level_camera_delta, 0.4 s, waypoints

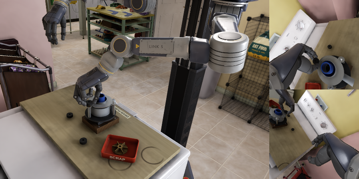R -313 294 922, 0 100 0, -30 0 -96, 46, tips 15 17 124, 23 77 125, 6 77 125, -10 40 66, -22 39 59. L -132 424 641, 1 100 -1, 98 -1 18, 18, tips 15 -31 124, 24 -63 125, 7 -63 125, -10 -40 60, -21 -39 55. Base. Camera 567, 4 49 87, 100 -7 0

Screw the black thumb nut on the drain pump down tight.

R500500500500500500501t500500500i500500500m500501500r500500500l500500500 L500500500501564500485t500492497i499507498m500505498r500499497l500500499 B500500500
